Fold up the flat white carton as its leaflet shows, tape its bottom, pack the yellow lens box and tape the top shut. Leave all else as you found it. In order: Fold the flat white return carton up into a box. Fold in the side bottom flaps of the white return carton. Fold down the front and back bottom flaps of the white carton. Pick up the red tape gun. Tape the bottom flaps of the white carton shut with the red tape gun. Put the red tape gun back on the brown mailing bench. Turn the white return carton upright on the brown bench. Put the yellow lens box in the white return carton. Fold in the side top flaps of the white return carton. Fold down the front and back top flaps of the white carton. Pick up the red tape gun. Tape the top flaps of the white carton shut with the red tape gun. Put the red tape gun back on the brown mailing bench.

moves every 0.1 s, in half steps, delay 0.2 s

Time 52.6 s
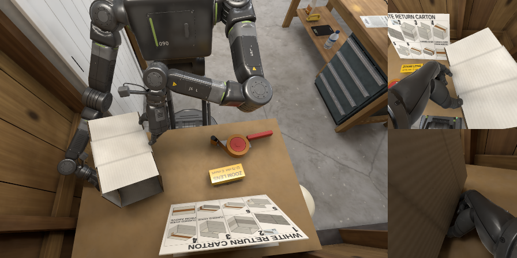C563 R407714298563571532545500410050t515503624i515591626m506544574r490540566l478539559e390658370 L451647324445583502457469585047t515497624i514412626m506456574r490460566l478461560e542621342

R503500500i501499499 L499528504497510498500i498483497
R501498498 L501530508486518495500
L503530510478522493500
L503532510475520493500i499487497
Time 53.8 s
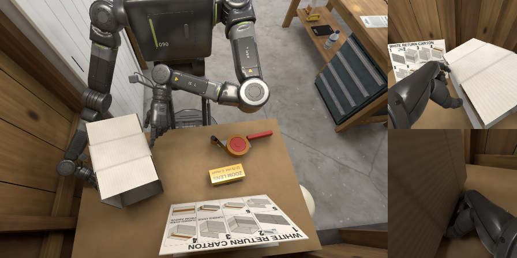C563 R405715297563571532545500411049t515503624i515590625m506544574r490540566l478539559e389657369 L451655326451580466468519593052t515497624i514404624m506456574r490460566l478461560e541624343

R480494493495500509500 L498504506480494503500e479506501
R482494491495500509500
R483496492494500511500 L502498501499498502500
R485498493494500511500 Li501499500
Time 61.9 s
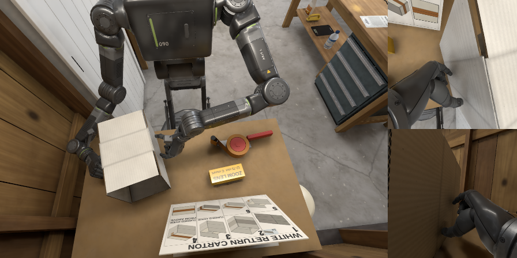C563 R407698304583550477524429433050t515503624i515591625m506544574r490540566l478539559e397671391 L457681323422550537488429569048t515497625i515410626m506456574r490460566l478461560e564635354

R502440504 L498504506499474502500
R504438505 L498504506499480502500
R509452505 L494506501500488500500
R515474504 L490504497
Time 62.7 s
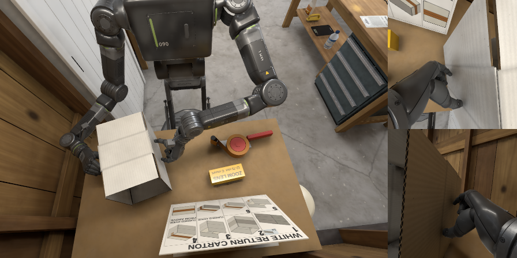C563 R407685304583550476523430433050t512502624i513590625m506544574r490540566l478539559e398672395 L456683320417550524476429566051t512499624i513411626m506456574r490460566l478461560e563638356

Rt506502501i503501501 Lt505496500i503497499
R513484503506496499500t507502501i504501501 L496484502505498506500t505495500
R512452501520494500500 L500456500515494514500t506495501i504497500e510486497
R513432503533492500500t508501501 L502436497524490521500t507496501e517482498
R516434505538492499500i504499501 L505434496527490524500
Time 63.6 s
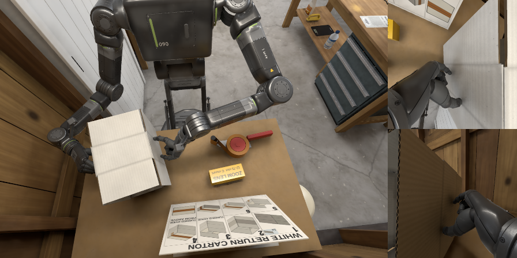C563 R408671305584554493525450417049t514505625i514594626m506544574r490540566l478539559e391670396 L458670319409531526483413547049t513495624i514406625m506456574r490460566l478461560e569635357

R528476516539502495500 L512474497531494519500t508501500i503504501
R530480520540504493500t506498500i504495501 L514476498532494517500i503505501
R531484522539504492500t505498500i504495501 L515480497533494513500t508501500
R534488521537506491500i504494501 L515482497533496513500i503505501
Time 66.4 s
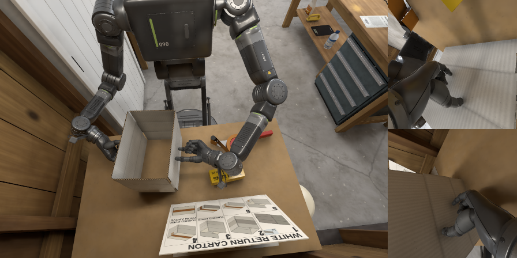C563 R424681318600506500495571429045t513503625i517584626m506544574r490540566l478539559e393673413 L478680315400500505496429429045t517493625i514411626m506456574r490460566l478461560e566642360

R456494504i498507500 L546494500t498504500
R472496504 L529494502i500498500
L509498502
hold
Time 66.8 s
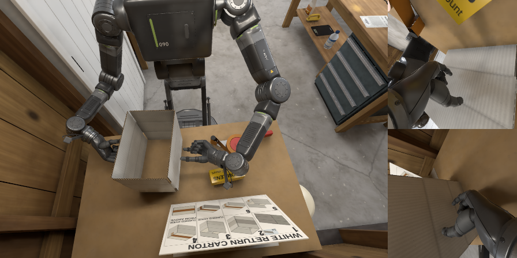C563 R418681319600506500496571429049t514503625i515589626m506544574r490540566l478539559e389672413 L485680315400500505496429429047t516495625i515410626m506456574r490460566l478461560e570641361

R502498501
hold
R501498498 L500498500 B499501499
R499498494 L498498499 B498503497
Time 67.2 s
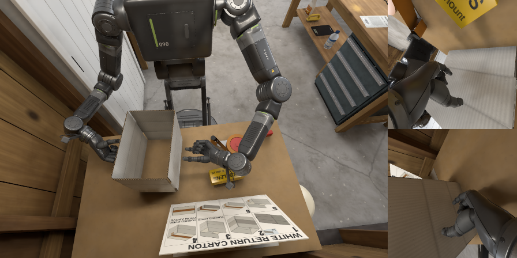C563 R417681319600506500496570429050t515503625i515590626m506544574r490540566l478539559e389672413 L485680315400500506496429429048t515496625i515409626m506456574r490460566l478461560e569641361

R497498490500498500500 L498498496500498500500 B498506495
R495496486500496500500 L496498495 B497508493
R496496482500496500500 L496498492500496500500 B495510491
R494498478500496500500 L495498491500496500500 B494512489
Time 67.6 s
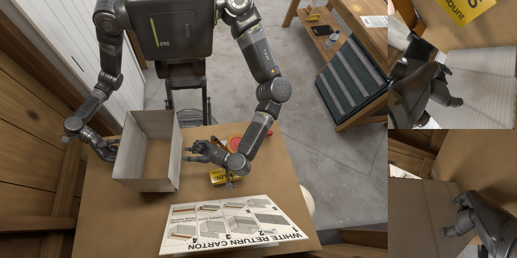C563 R417681319600506500496571429050t515503625i515590626m506544574r490540566l478539559e390671412 L485680315400500506496429429048t515496625i515409626m506456574r490460566l478461560e570641360

R493498477500496500500 L495496491500494500500 B494513488
R493496477500494500500 L494498488500494500500 B494514488
R492496474 L493498487500494500500 B494514488
R491498473499496502500 L491498488500494500500 B494515488
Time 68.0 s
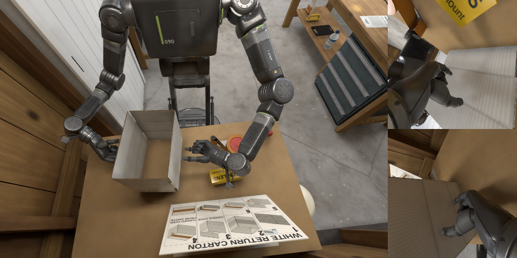C563 R417681319600505500496571429050t515503625i515590626m506544574r490540566l478539559e394670412 L485679315400500506496430429048t515496625i515409626m506456574r490460566l478461560e572641359

R492498474499496502500 L491498488500494500500 B494514488
R493498477500494500500 L493498490 B494513488
R493496480 L495498491500496500500 B495511489
R492498484500496500500 L493498492500496500500 B495510491
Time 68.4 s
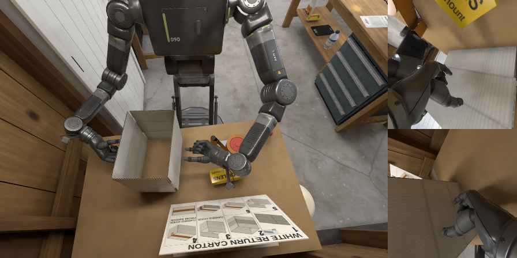C563 R418681319600506500496570429050t515503625i515590626m506544574r490540566l478539559e397668410 L486680315400500506496430429048t515496625i515409626m506456574r490460566l478461560e573641358

R494498488 L495498494 B496508493
R496498492 L497498498499498502500 B497506495
R498498496 L498496499 B499504497
R500498497
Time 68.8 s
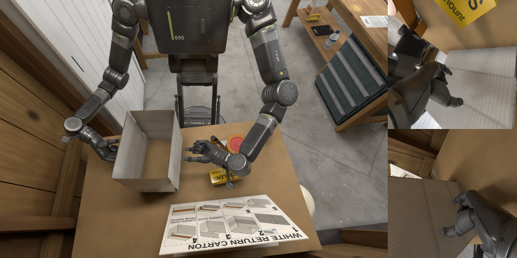C563 R417681319600506500496571429050t515503625i515590626m506544574r490540566l478539559e399667410 L486679315400500506496430429048t515496625i515409626m506456574r490460566l478461560e574641357

hold
hold
R500498503500498500500
hold
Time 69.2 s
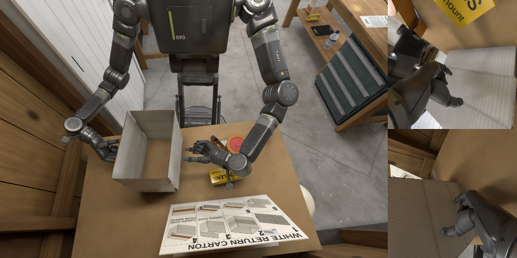C563 R417681318600506499496571429050t515503625i515590626m506544574r490540566l478539559e400666410 L486679315400499506496429429048t515496625i515409626m506456574r490460566l478461560e575641357

hold
hold
R506454502 L512478501
R510410500 L523456500
R509380502 L527440501497502500500
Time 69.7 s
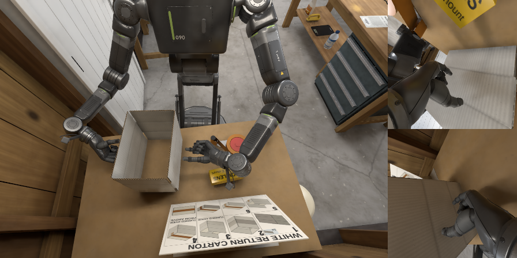C563 R417681319600506500496571429050t515503625i515590626m506544574r490540566l478539559e399666410 L486679315400499506496429429048t515496625i515409626m506456574r490460566l478461560e575641357

R506380502 L524440501494504501500
R502382504 L514438501488506499500
R502380501 L506436499485508496500
R500382503 L501436498484510498500
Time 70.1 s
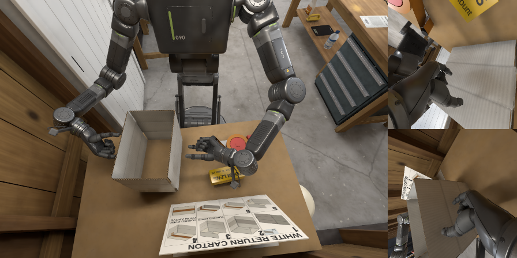C563 R419659319600506500496571429050t515503625i515590626m506544574r490540566l478539559e395663407 L490669315400500508495428431048t515496625i515409626m506456574r490460566l478461560e581636357

R502384501497500498500 L500436500484510498500
R514408498486500495500 L502436501482510497500
R528432496476498492500 L502434501482510497500
R540450493467498490500 L503434500482510497500
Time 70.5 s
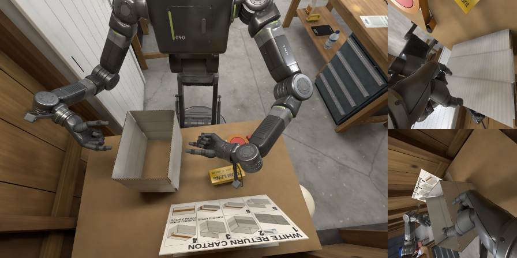C563 R419636318600505500496570429050t515503625i515590626m506544574r490540566l478539559e390657402 L490657314401503514489421440048t515496625i515409626m506456574r490460566l478461560e583630355

R542456492463500489500 L503436500484510498500e505460486
R545460491460500487500 L502434501484510498500
R545462491460500487500e557528485 L502434501482510497500
R545462491463498486500 L502436501482510497500
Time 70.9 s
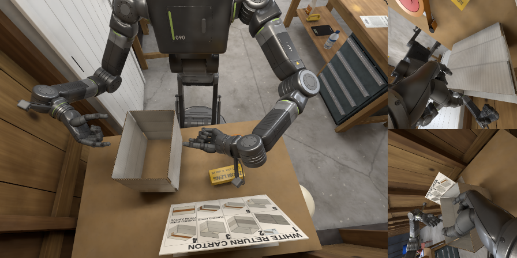C563 R426626317600499500500552415050t515503625i515590626m506544574r490540566l478539559e397661399 L490644314402507520484415450048t515496625i515409626m506456574r490460566l478461560e584623352

R540462490464500488500 L500438500484508498500
R528474494476500492500 L500460503490506500500
L500482503
hold
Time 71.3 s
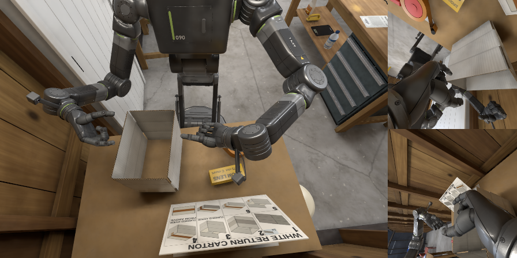C563 R434619315600491502505529405050t515503625i515590626m506544574r490540566l478539559e407665396 L490633314404512525479410461048t515496625i515409626m506456574r490460566l478461560e584617350

R500498503
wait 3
R502500504
hold
hold
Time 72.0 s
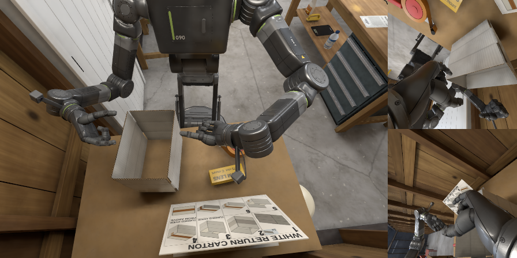C563 R434619314599490502505528404050t515503625i515590626m506544574r490540566l478539559e407665396 L491632314404512525479410462048t515496625i515409626m506456574r490460566l478461560e584617350

hold
B499502495
B497508481
B494516463
B492522449
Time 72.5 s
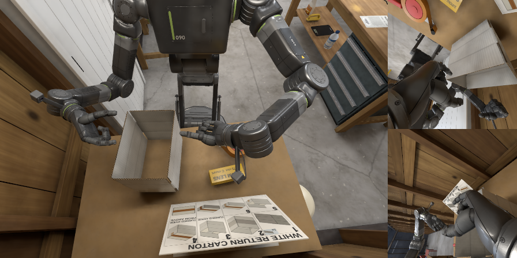C563 R434619315599490501504528404050t515503625i515590626m506544574r490540566l478539559e408665399 L490632314404512526479410462048t515496625i515409626m506456574r490460566l478461560e584617348

B491524445
R506496502 B491522449
B493516463
B497507483
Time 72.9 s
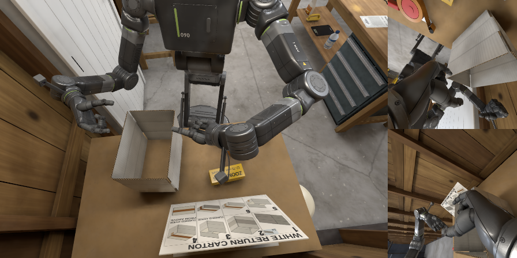C563 R428619328599490487490527404050t515503625i515590626m506544574r490540566l478539559e414665415 L484632319409512539474410466048t515496625i515409626m506456574r490460566l478461560e580617339

hold
hold
hold
hold
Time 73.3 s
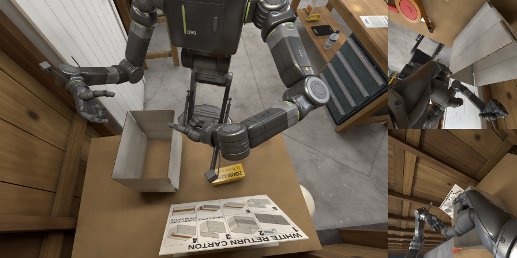C563 R426619332598490482485528405050t515503625i515590626m506544574r490540566l478539559e416665418 L481632321411512544472410467048t515496625i515409626m506456574r490460566l478461560e579617337

hold
hold
hold
hold
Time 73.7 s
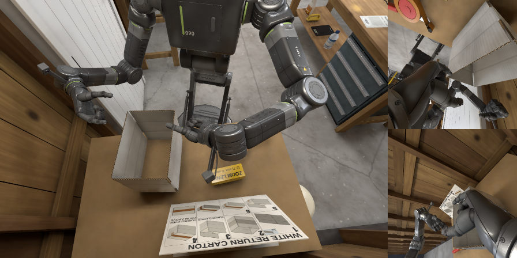C563 R426619332598490482485527405050t515503625i515590626m506544574r490540566l478539559e415665418 L481632321411512544472410467048t515496625i515409626m506456574r490460566l478461560e579617337

hold
hold
R510502507499498512500 L493482492487510497500
R517506511499496524500 L485466481475518493500
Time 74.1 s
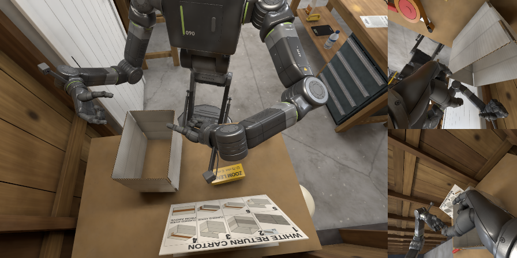C563 R426619332598490482486528405050t515503625i515590626m506544574r490540566l478539559e416665418 L481632320411512544472410467048t515496625i515409626m506456574r490460566l478461560e579617337

R519508512498494532500 L475454473466524492500
R517508511497494533500 L475460473467524490500
R519508512497494533500 L475466473467524490500
R521506511500494533500 L477472475466524492500
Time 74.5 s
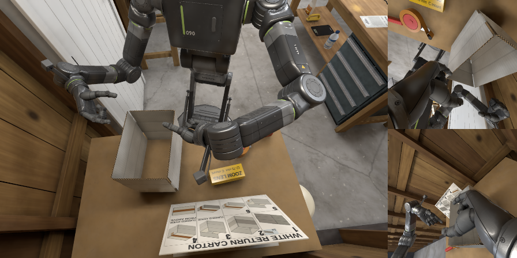C563 R429621333599505485484525404050t515503625i515590626m506544574r490540566l478539559e412663418 L478626317417523551466407486048t515496625i515409626m506456574r490460566l478461560e570608333

R523506513500494533500 L478476476466524492500
R523508513498494532500 L478480476466524492500
R523508513497494533500 L477482475466524492500
R523508513497492533500 L478486476466524492500
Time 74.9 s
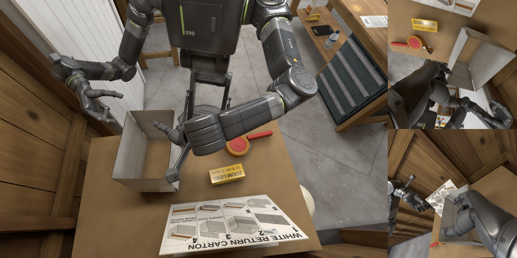C563 R432624335596527489483520404050t515503625i515590626m506544574r490540566l478539559e407661419 L473622311428540557460409513048t515496625i515409626m506456574r490460566l478461560e559598332

R523508513498492532500 L478488476466524492500
R524508511498494532500 L478490476466524492500
R524508511498494532500 L477492477466522492500
R524508511497494533500 L477496477466522492500
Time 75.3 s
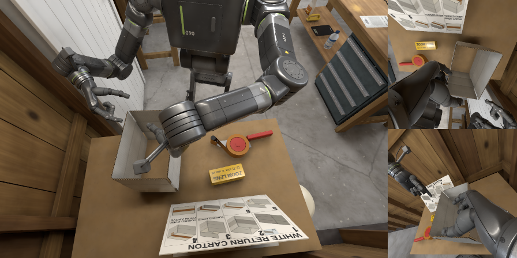C563 R436627338588547493484515403050t515503625i515590626m506544574r490540566l478539559e403658419 L469620306441557558460418540048t515496625i515409626m506456574r490460566l478461560e549591333

R524508511498494532500 L477498477466524492500
R524508511498494532500e490486487 L479504479468524493500
R526508512500494533500 L479506479468524493500
R526508512498494532500 L479508479466524492500
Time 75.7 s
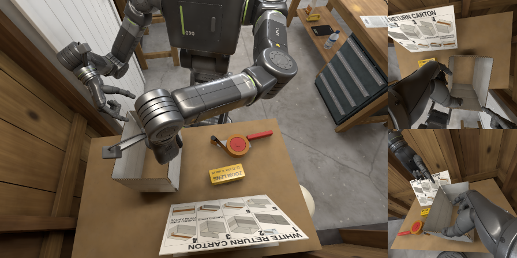C563 R440630340576565495485511402050t515503625i515590626m506544574r490540566l478539559e400655417 L464621301454572552464432563048t515496625i515409626m506456574r490460566l478461560e542587335

R526510512497494533500 L479510479466524492500
R526510512498494532500 L477512480466524492500
R526510512498494532500 L479516479466522492500e481494505
R527508511498494532500 L479518479466524492500e484496505
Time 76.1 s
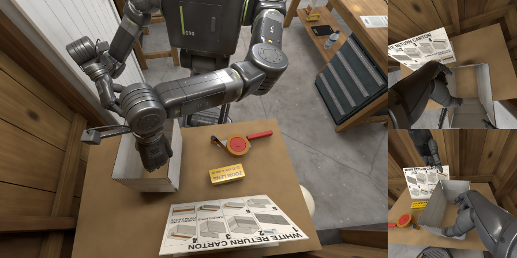C563 R444633342560580497487507401050t515503625i515590626m506544574r490540566l478539559e398651415 L460624296466585541473450582048t515496625i515409626m506456574r490460566l478461560e537586336

R527510511499494534500 L479522479466524492500e491502505
R529510512499494534500e487472475 L477526480468524493500
R527510514498494532500e477464480 L479534481468524493500
R526510512498494532500e475456481 L480540480465524493500
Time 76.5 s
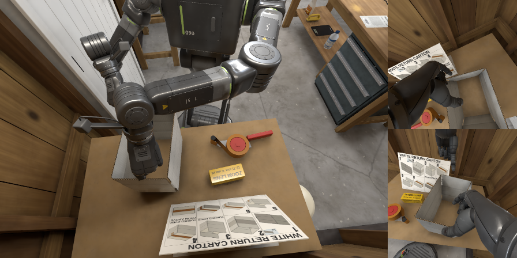C563 R448635344541591499490503401050t515503625i515590626m506544574r490540566l478539559e397647410 L455628291477594525485471595048t515496625i515409626m506456574r490460566l478461560e534586337

R526512512498492532500e481456475 L480544480465524493500
R524510511498494529500e486458472 L481542483468522493500
R518506509498496519500e492474481 L489528489481514495500
L497510498491506498500
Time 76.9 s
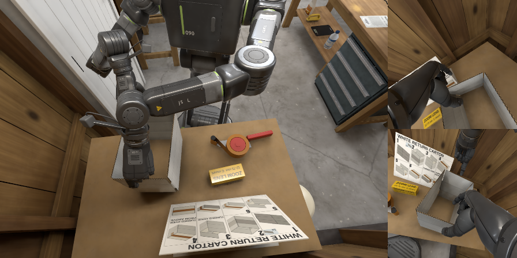C563 R452638346520598499494501400050t515503625i515590626m506544574r490540566l478539559e393639406 L451637286485599506501494600048t515496625i515409626m506456574r490460566l478461560e533589337

R503498502
L503498502
hold
Lt514489499i506504500m500506498r500505499l502503500
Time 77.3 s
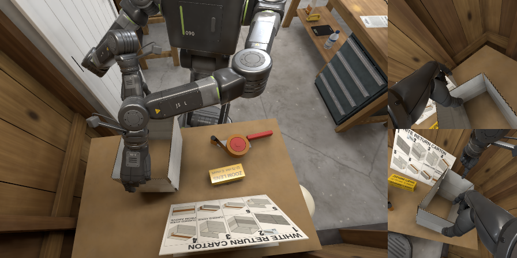C563 R453639346514599499495500400050t515503625i515590626m506544574r490540566l478539559e392637405 L450639285487599501505500600048t515496625i515409626m506456574r490460566l478461560e533590337

Lt515474499
Lt514472499i505504500m500506498r500505499l502503500
Lt510468493i502502500m500504499r500503501l501502502
Lt508469489l501502502
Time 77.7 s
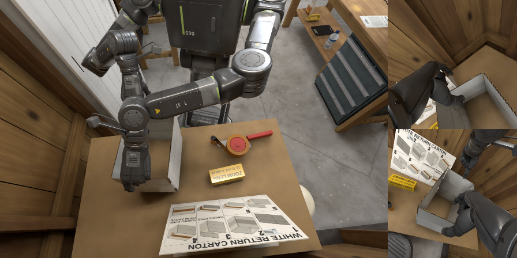C563 R453639346514599499495500400050t515503625i515590626m506544574r490540566l478539559e392637405 L450639285487599501505500600029t528481625i520413626m506462572r491464566l480464560e533590337

Lt506470486i500501500l501501502
Lt503473485
Lt502480487l501500501
hold
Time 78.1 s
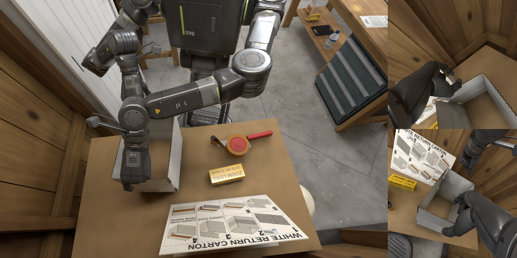C563 R453639346515599499495500400050t515503625i515590626m506544574r490540566l478539559e392637405 L450639285487599501505500600000t537444613i521414626m506465572r491467567l480466561e533590337

hold
Lt501498498
Lt503499499
Lt504500499
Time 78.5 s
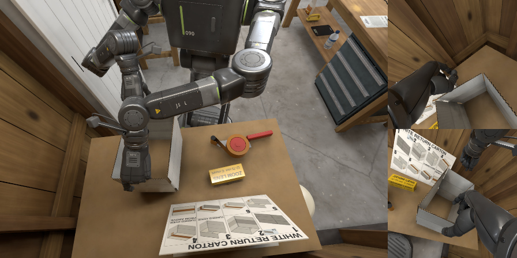C563 R453639346515599499495500400050t515503625i515590626m506544574r490540566l478539559e392637405 L450639285487599501505500600000t539429603i521414626m506465572r491467567l480466562e533590337

Rt500505500i506496500m499494498r500495499l502497500 Lt504500499
Ri506485501 Lt503500499
Ri506490502m500494498r500495500l502497500 Lt502499499
Ri504485500m500496499r500497501l501498502 Lt502499499
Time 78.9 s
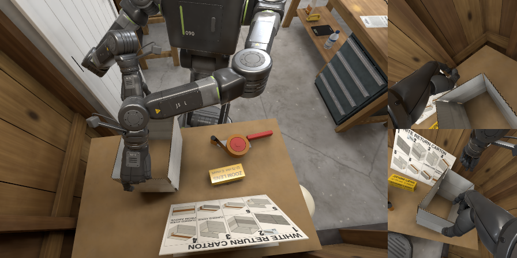C563 R453639346515599499495500400045t515505625i518588626m506541573r491537566l479538559e392637405 L450639285487599501505500600000t543428601i521414626m506465572r491467567l480466562e533590337

Ri502485498l501498502
Ri501485498l501498503 Lt501500499
Ri499486497 Lt501500499
Ri498486496
